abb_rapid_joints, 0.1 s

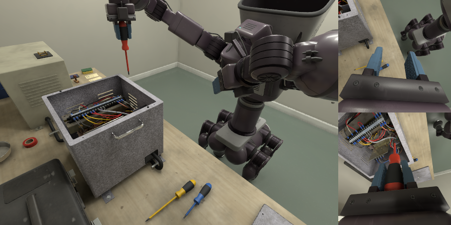R joints 150 80 -96 81 -62 103 141, 705 -318 552, 4 7 -100, -96 29 -1, 30. L joints 140 74 -94 98 -23 76 107, 626 106 481, -35 -61 -71, -87 50 0, 50. Torso joints 122. Camera 1049 321 717, -54 -58 -61, -74 67 2
T_ROB_R: MoveAbsJ [150.1,79.6,-96.2,80.8,-61.7,103.4,141.0], vmax, fine, tool0;
T_ROB_R: g_MoveTo 30.0;
T_ROB_L: MoveAbsJ [140.0,74.4,-93.7,98.5,-23.0,75.9,106.9], vmax, fine, tool0;
T_ROB_L: g_MoveTo 49.9;
Set_torso [121.9];

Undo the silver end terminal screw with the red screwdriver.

T_ROB_R: MoveAbsJ [149.8,78.1,-101.6,72.4,-63.3,103.4,143.9], vmax, fine, tool0;
T_ROB_R: g_MoveTo 0.3;
T_ROB_L: MoveAbsJ [140.2,74.5,-93.6,98.6,-23.0,75.9,107.0], vmax, fine, tool0;
